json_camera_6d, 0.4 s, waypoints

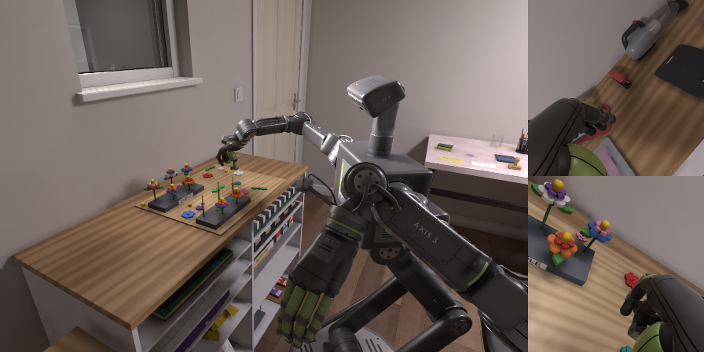R -160 -32 1347, -2 91 41, -75 -28 59, 29, tips 16 16 107, 16 78 108, 6 43 74, -10 40 66, -21 39 59. L 72 218 508, -1 92 39, 70 -27 66, 96, tips 15 12 123, 21 -106 124, 4 -106 125, -13 -107 122, -28 -104 102. Base. Camera 637, 1 -92 -40
{"right": {"position": [-0.160, -0.032, 1.347], "rotation": [-0.657, 0.295, -0.694, -0.754, -0.283, 0.593], "gripper": 0.029, "thumb": [0.016, 0.016, 0.107], "index": [0.016, 0.078, 0.108], "middle": [0.006, 0.043, 0.074], "ring": [-0.010, 0.040, 0.066], "little": [-0.021, 0.039, 0.059]}, "left": {"position": [0.072, 0.218, 0.508], "rotation": [-0.714, -0.282, 0.641, 0.700, -0.274, 0.660], "gripper": 0.096, "thumb": [0.015, 0.012, 0.123], "index": [0.021, -0.106, 0.124], "middle": [0.004, -0.106, 0.125], "ring": [-0.013, -0.107, 0.122], "little": [-0.028, -0.104, 0.102]}, "base": [0.000, 0.000, 0.000]}

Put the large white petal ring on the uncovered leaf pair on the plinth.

{"right": {"position": [-0.140, -0.047, 1.512], "rotation": [-0.805, 0.227, -0.548, -0.593, -0.332, 0.733], "gripper": 0.029, "thumb": [0.016, 0.016, 0.107], "index": [0.016, 0.078, 0.107], "middle": [0.006, 0.043, 0.073], "ring": [-0.010, 0.040, 0.066], "little": [-0.021, 0.039, 0.059]}, "left": {"position": [0.072, 0.218, 0.509], "rotation": [-0.714, -0.282, 0.641, 0.700, -0.274, 0.659], "gripper": 0.096, "thumb": [0.015, 0.012, 0.123], "index": [0.021, -0.106, 0.124], "middle": [0.004, -0.106, 0.125], "ring": [-0.013, -0.107, 0.122], "little": [-0.028, -0.104, 0.102]}, "base": [0.000, 0.000, 0.000]}
